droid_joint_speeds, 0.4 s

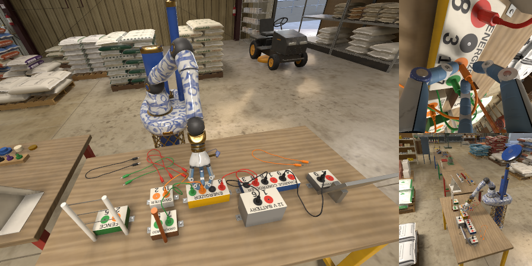R joints -42 46 -25 104 32 8 5, 605 179 87, 48 -1 -88, 87 -13 47, 27, tips 0 -21 147, 18 11 147, -19 11 147. Torso joints 581. Base. Camera 1080 132 714, -80 8 -60, 15 99 -6

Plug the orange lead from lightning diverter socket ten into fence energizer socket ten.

[-0.08, 0.22, -0.40, -0.54, 0.20, 1.05, 0.84, 0.80, 0.000, 0.000, 0.000, 0.000, 0.000, 0.000, 0.002, 0.000, -0.001, 0.000, 0.000, 0.000, 0.000]
